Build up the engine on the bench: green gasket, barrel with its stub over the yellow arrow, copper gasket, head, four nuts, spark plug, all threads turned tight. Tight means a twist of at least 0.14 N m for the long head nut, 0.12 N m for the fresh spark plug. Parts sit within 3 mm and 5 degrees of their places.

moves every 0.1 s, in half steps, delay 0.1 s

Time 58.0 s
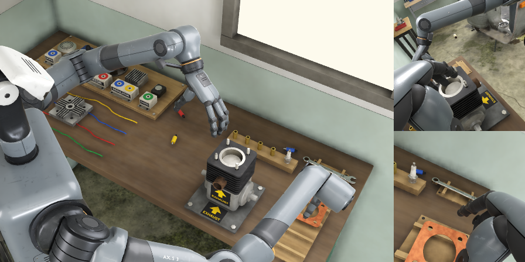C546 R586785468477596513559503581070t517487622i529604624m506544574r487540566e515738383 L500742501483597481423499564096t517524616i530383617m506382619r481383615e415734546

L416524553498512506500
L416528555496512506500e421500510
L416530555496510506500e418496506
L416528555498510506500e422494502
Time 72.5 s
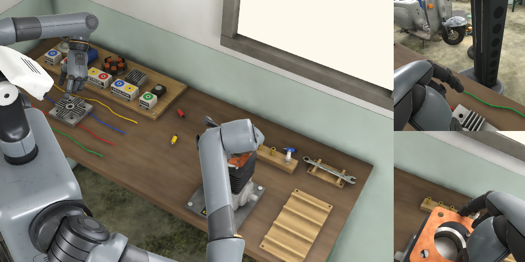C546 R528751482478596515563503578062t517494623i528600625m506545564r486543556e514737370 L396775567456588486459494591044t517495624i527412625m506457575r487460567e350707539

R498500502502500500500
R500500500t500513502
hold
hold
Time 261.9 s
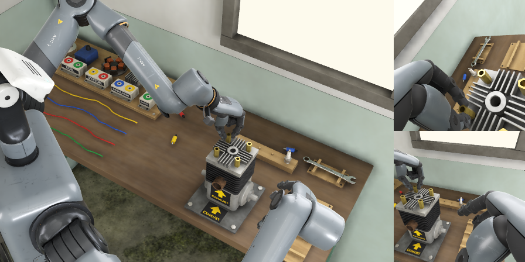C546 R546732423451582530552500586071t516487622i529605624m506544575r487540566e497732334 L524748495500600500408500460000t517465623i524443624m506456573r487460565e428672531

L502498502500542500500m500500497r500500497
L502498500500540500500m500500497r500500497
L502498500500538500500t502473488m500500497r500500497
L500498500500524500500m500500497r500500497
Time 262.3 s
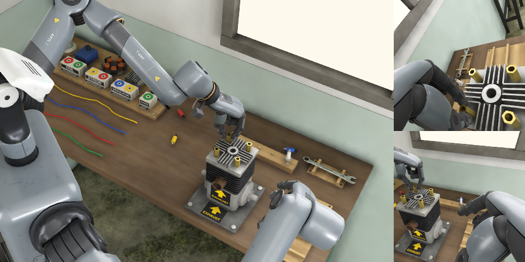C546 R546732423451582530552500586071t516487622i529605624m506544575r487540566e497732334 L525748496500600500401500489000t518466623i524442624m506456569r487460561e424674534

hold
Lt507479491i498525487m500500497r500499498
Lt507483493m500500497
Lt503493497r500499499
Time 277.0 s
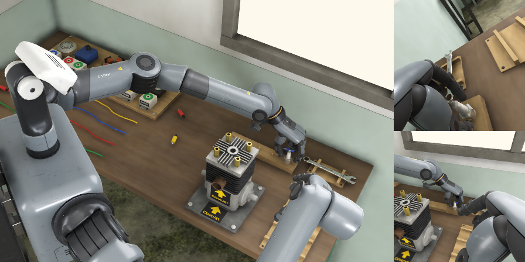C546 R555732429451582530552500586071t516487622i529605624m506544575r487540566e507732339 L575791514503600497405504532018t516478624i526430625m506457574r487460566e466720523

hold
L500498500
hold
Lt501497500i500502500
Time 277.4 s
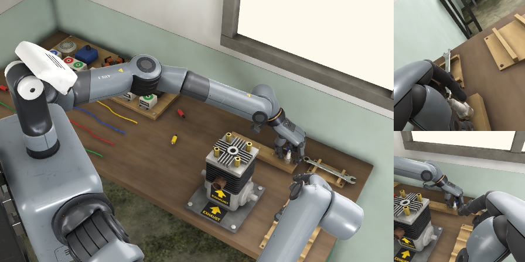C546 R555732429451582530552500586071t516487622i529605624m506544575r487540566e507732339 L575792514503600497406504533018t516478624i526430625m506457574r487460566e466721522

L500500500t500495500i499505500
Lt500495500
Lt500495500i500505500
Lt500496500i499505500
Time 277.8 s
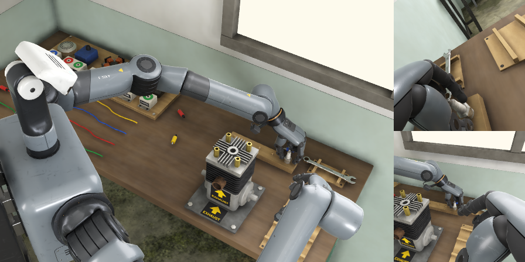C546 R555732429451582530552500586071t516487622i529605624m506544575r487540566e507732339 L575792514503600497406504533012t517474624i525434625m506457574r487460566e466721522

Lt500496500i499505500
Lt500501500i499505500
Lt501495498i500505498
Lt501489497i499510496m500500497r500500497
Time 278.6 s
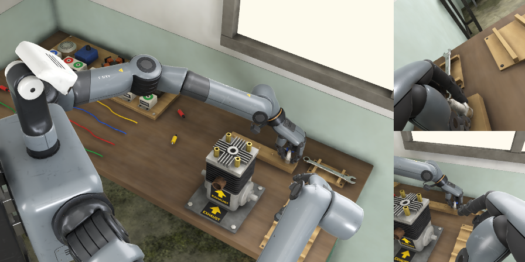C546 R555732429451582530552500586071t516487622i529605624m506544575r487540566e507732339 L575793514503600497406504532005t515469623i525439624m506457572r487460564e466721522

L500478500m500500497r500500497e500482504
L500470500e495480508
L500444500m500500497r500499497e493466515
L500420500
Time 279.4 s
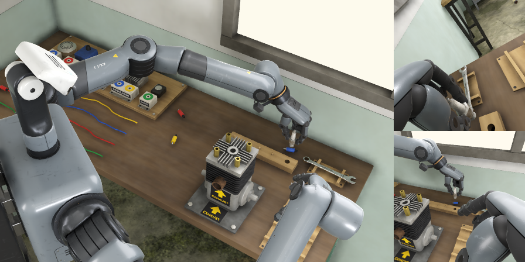C546 R555732429451582530552500586071t516487622i529605624m506544575r487540566e507732339 L575771514504600498405504532005t515469623i525439625m506456565r487459557e463707527

L491398493500494500500e484438505
L479402488500486500500
L462418479500478502500
L448440470500470502500
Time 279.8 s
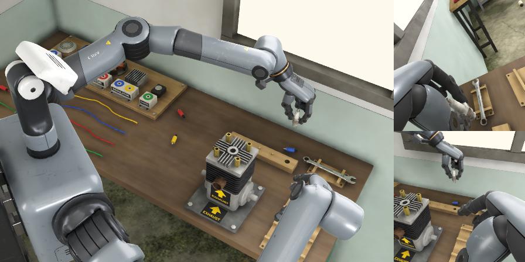C546 R556732429451582530552500586071t516487622i529605624m506544575r487540566e507732339 L573746513504600498404505527005t515469623i525439625m506456564r487458557e459693529

L441464464500464500500
L441480462500464500500
L441492462500464500500
L441498462498464502500t505485496m500499499r500499499e467450493
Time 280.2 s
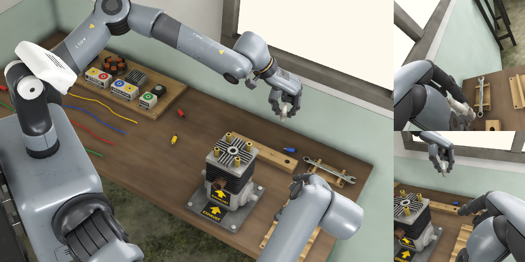C546 R555732429451582530552500586071t516487622i529605624m506544575r487540566e507732339 L561736505505600499400505502005t515469623i525439625m506456564r487458557e448677532

L441500462498464502500e473456488
L441500464500462500500e479464488
L441500462500462500500e483470487
L441500464498464502500e487472483
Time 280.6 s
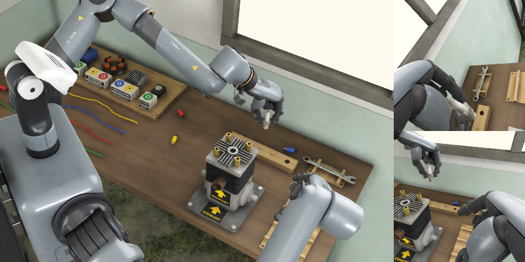C546 R555732429451582530552500586071t516487622i529605624m506544575r487540566e507732339 L548736497505600500403505475006t516469623i525439625m506455563r486457556e442667530

L443500464498464502500
L443500462500464502500
L443504462500464502500
L445510466500466502500
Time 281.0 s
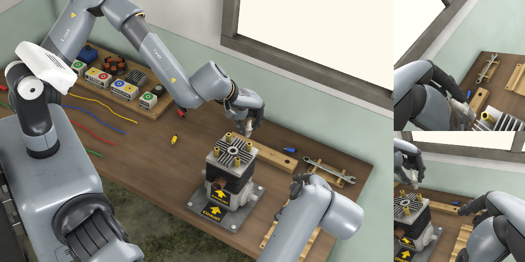C546 R555732429451582530552500586071t516487622i529605624m506544575r487540566e507732339 L535736489505600501414505449006t516469623i525439625m506455563r486457556e439662526

L462520477500478502500e508486477
L485524489500490500500
L496518496
hold
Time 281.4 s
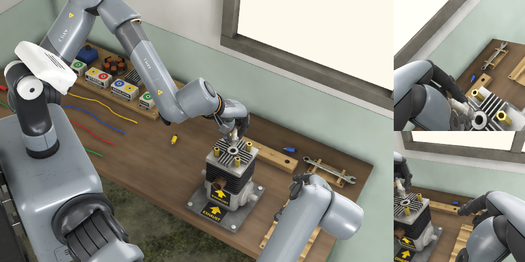C546 R555732428451582530552500586071t516487622i529605624m506544575r487540566e507732339 L527740484505600502424505435006t516469623i525439625m506455563r486457556e441659522

hold
L500498500
hold
hold
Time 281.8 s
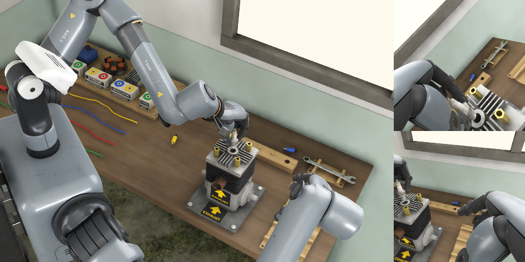C546 R555732429451582530552500586071t516487622i529605624m506544575r487540566e507732339 L526741484504600502424505435006t516469623i525439625m506455563r486457556e441659522

hold
L500500500
L500504500498500502500
L502508500
L502510500
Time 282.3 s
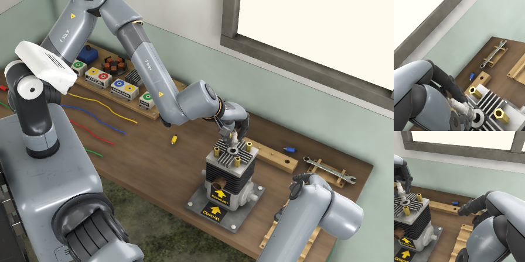C546 R555732429451582530552500586071t516487622i529605624m506544575r487540566e507732339 L527742484503600501424503435006t516469623i525439625m506455563r486457556e441659522

L500510500
L498510500
L498510500
L498510500
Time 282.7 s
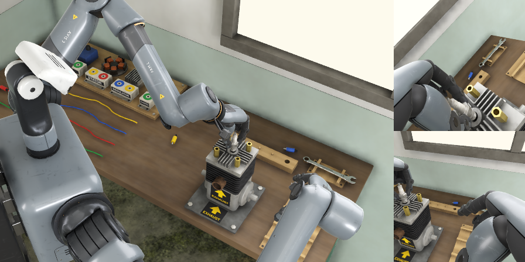C546 R555732429451582530552500586071t516487622i529605624m506544575r487540566e507732339 L527744484503600501424503435006t516469623i525439625m506455563r486457556e442660522

L500510500
L500512500
L500508500
L500504500
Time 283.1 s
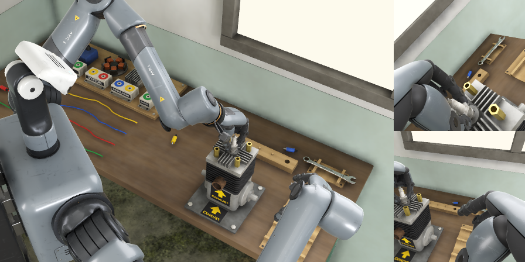C546 R555732429451582530552500586071t516487622i529605624m506544575r487540566e507732339 L527746484503600501424503435006t516469623i525439625m506455563r486457556e443661522

L500500500
hold
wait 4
L502500502500528500500
L502500502500558500500
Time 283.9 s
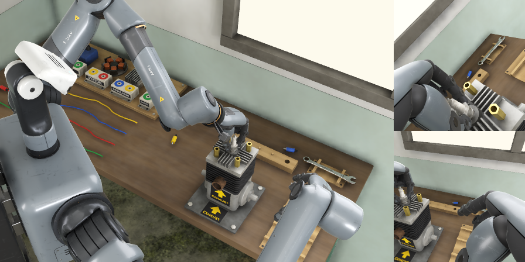C546 R555732429451582530552500586071t516487622i529605624m506544575r487540566e507732339 L527746484503600501422503437006t516469623i525439625m506455563r486457556e443661522

L502500504500568498500e460516549
L502500504500568498500
L502500502500568500500
L502500502498568500500
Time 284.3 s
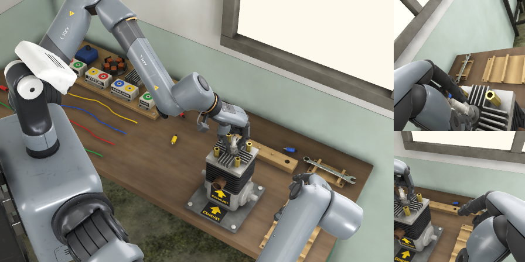C546 R555732429451582530552500586071t516487622i529605624m506544575r487540566e507732339 L527746484504600500402504483006t517469624i525439625m506455563r486457556e436665532

L502500502498568500500e479506518
L502500502500564500500
L500500502500540500500
L500500502
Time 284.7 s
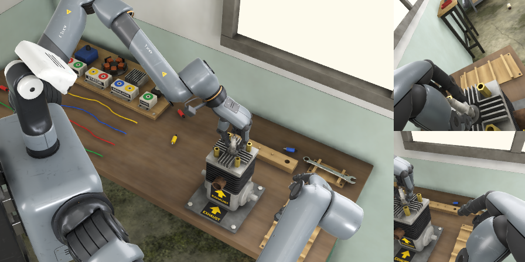C546 R555732429451582530552500586071t516487622i529605624m506544575r487540566e507732339 L528746484503600498405503531006t518469624i525439625m506455563r486457556e431667537

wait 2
Lt502491498i499509497
Lt500498500i500502500
Lt500501500i500499500
Lt500501500i500499500
Lt500502500i500499500
Lt500503500i500498500
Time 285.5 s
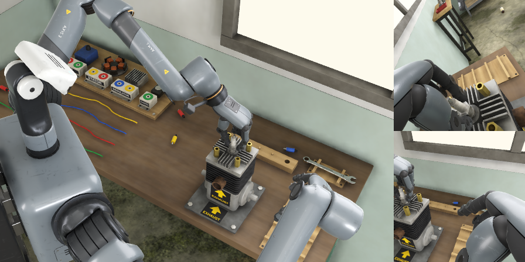C546 R555732429451582530552500586071t516487622i529605624m506544575r487540566e507732339 L528746484503600498406503533009t518471624i525436625m506455563r486457556e431667537

Li500498500
Li500498499
Lm500501504r500501503
Lm500502507r500501505
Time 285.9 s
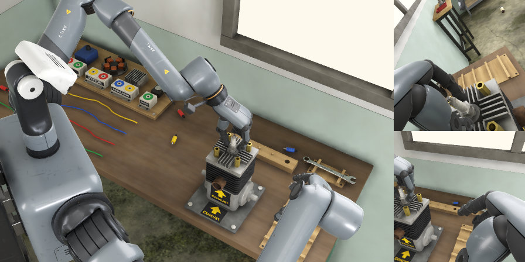C546 R555732429451582530552500586071t516487622i529605624m506544575r487540566e507732339 L528746485503600498406503533012t517473624i525434625m506455563r486457556e431667537

L500498506494500504500m500502507r500501505
L502498522477502514500t499500500m500500506r500501505e496540530
L501500534462504523500m500500505r500501505e496578552
L499502534460504525500r500501504e498578546
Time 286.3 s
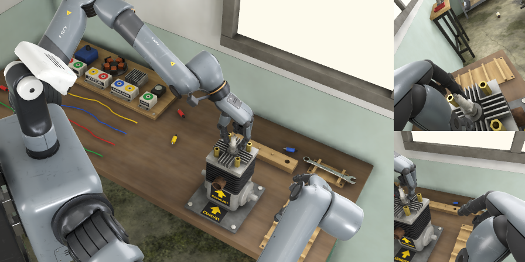C546 R555732428451582530552500586071t516487622i529605624m506544575r487540566e507732339 L528746487495599486406500533013t517474624i525433625m506457572r487459563e431671540

L491500517475502514500
L484498495
L484498481r500500501
L486500477i500502500
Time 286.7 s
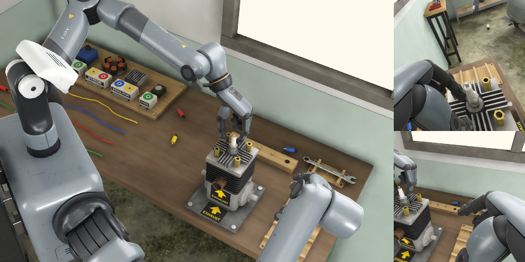C546 R556732429451582529552500586071t516487622i529605624m506544575r487540566e507732339 L526746490487595472406498534013t517474624i526431625m506457574r487459566e429681546

L482500473500502502500i499504500
L478500470
L478502470i499511499
L488502473i498515498
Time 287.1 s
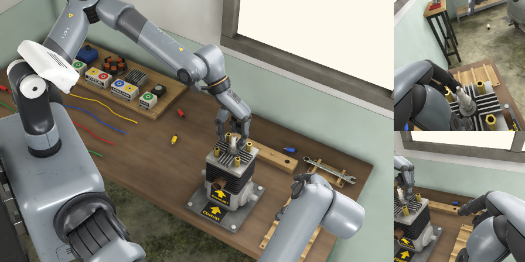C546 R556733429451582530552500586071t516487622i529605624m506544575r487540566e507732340 L524746486487595471406497534017t517474624i526424626m506457574r487459567e429679546

L516502477i498515498
L538502479i499510498
L537502489i500502499
L524502500i500495500
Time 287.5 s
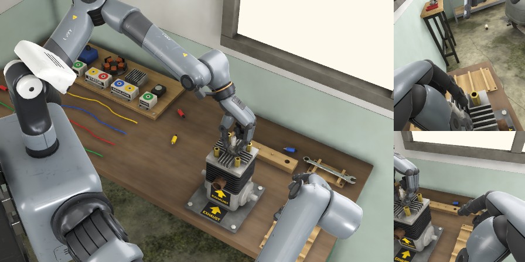C546 R555732429451582530552500586071t516487622i529605624m506544575r487540566e507732339 L527746481486595472406497535009t516474624i525440624m506457574r487459567e434680543

L515500511
L513500517t499492498i500496501
L518502521t498490498i500498501e504502498
L520502521t497488497e504502498
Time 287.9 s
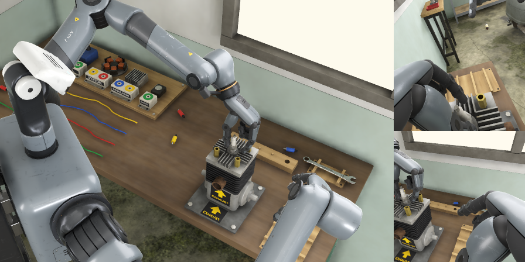C546 R555732429451582530552500586071t516487622i529605624m506544575r487540566e507732339 L530746483486595472406496535020t519482625i525435625m506457574r487459567e436681543

L515500517t498485497
L503500516t500486498
L478498522t501490499
L458498525t501498500
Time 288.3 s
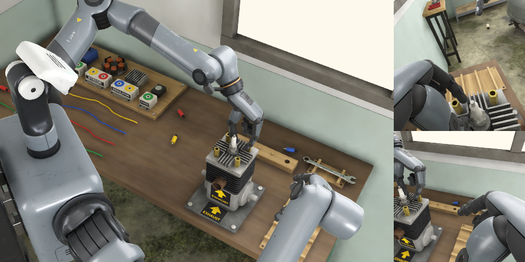C546 R556732429451582530552500586071t516487622i529605624m506544575r487540566e507732339 L532746487486595472406497535007t516468622i525434625m506457574r487459567e436682543

L461500513t501505501
L476500498t501507501
L487500485
L488502477i500504499
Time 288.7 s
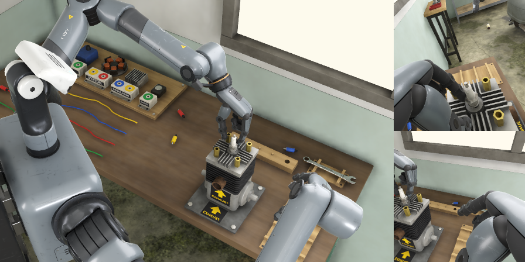C546 R556732429451582529552500586071t516487622i529605624m506544575r487540566e507732339 L526746490487595472406497534012t517472623i526430626m506457574r487459567e429682546

L482502475i500505498
L478502476i499508498e500488496
L480502479i499512498
L485502485i499515497
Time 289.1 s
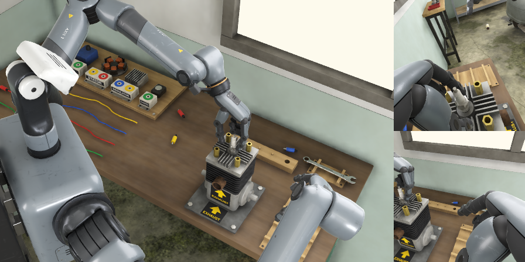C546 R556733429451582530552500586071t516487622i529605624m506544575r487540566e507732339 L524746486487595472406497534016t517473623i526424626m506457574r487459567e429680546

L492502495i499515497
Li499512497
hold
hold
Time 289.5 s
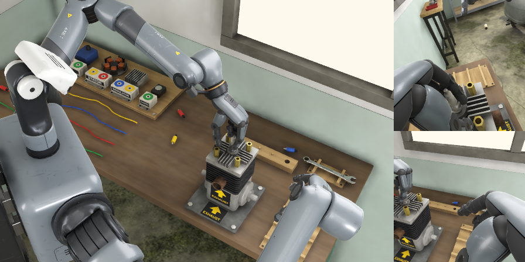C546 R555732428451582530552500586071t516487622i529605624m506544575r487540566e507732339 L523746483486595472406497535010t517473623i525437624m506457574r487459567e429679545

L523500490i500504499
L544500478i500503500
L541500487i500499501m500499501
L526502500i500496501
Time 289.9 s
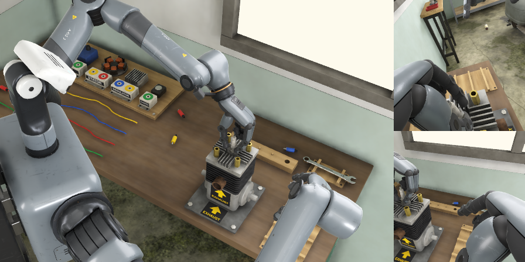C546 R555732429451582529552500586071t516487622i529605624m506544575r487540566e507732339 L528746481486595472406497535009t517474623i525441623m506457574r487459567e434680544

L517500513t499497500i500494501
L514500519t498493499
L516500519t497490499i500496501
L518502519t497488499
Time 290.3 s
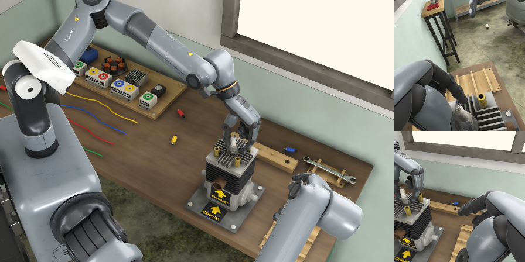C546 R555732429451582530552500586071t516487622i529605624m506544575r487540566e507732339 L530746483486595472406496535020t519482625i525435624m506456575r487459567e436681543

L515502517t497486498
L507500515t500487498
L482498521t501490498e477496510
L458498525t502498499e457490515
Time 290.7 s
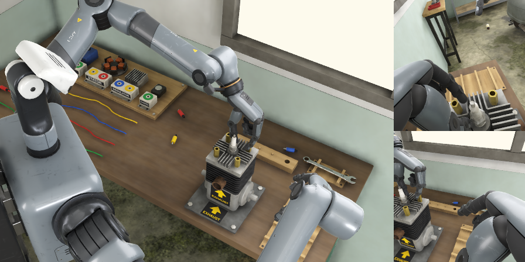C546 R556732429451582530552500586071t516487622i529605624m506544575r487540566e507732339 L533747487486595472406497535008t515469623i525434625m506456575r487459567e436683544

L459498513t501504501
L474500498t501506501
L485502487
L488502479t500503500i499505499
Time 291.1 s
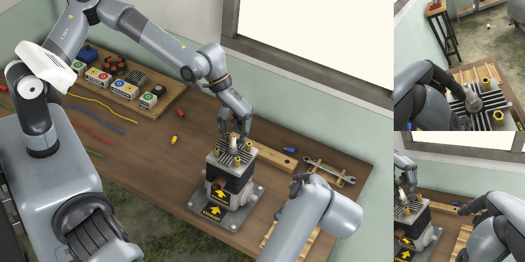C546 R555732429451582530552500586071t516487622i529605624m506544575r487540566e507732339 L526746490487595472406497534012t517471623i526430626m506456575r487459567e429681546

L482502475
L478502476i499509498
L480504479i499512498
L489504483i498516497
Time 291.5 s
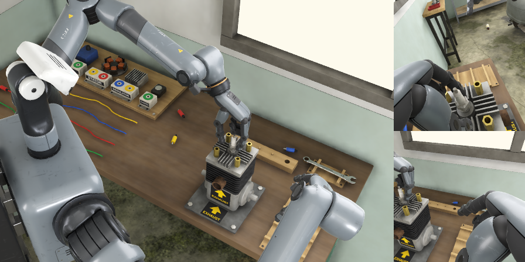C546 R556733428451582530552500586071t516487622i529605624m506544575r487540566e507732339 L524746485487595472406497534016t517473623i526425626m506456575r487459567e429680546

L514502479i498515497
L538502477i499512497
L539502487i499505499
L526500500i500496501
